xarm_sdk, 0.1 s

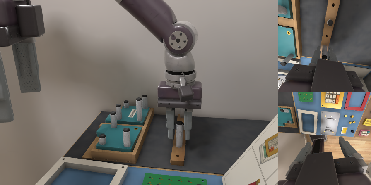R 307 -214 1087, 0 0 -100, 0 -100 0, 94. L 570 0 901, 0 0 -100, 97 -26 0, 27. Camera 456 -548 1203, 4 94 -34, 100 -5 -3
right.set_servo_cartesian([306.6, -214.0, 1087.1, -180.0, 0.1, 0.0])
right.set_gripper_position(850)
left.set_servo_cartesian([570.3, -0.3, 901.2, 179.9, -0.2, 75.1])
left.set_gripper_position(246)

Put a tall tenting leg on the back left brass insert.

right.set_servo_cartesian([306.3, -213.9, 1087.0, -180.0, 0.1, 0.0])
left.set_servo_cartesian([570.8, -0.2, 898.8, 179.7, -0.2, 75.1])
